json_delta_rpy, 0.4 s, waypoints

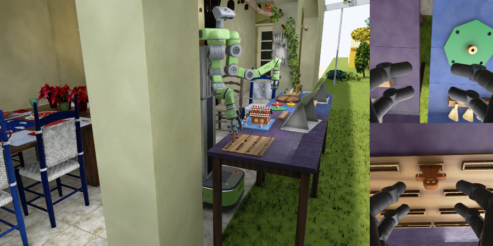R 349 -525 884, 26 0 -97, 2 100 0, 68, tips 18 -42 147, 18 42 146, -18 42 146, -18 -41 146. L 396 501 999, 0 0 -100, -1 100 0, 46, tips 18 31 131, 18 -31 131, -18 -30 131, -18 31 131. Base. Camera 890 -2220 1447, -46 84 -27, 88 47 -4

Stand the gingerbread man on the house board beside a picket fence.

{"right": {"position": {"x": 0.0, "y": 0.0, "z": -24.0}, "grip": 0.34, "thumb": {"thumb_x": 0.0, "thumb_y": 14.6, "thumb_z": 0.0}, "index": {"index_x": 0.0, "index_y": -14.1, "index_z": 0.0}, "middle": {"middle_x": 0.0, "middle_y": -14.1, "middle_z": 0.0}, "ring": {"ring_x": 0.0, "ring_y": 14.1, "ring_z": 0.0}}, "left": {"rotation": {"roll": 0.0, "pitch": 0.0, "yaw": -0.6}, "thumb": {"thumb_x": 0.0, "thumb_y": -0.1, "thumb_z": -0.1}, "index": {"index_x": 0.0, "index_y": 0.2, "index_z": -0.1}, "middle": {"middle_x": 0.0, "middle_y": -0.1, "middle_z": -0.1}, "ring": {"ring_x": 0.0, "ring_y": 0.1, "ring_z": -0.1}}}
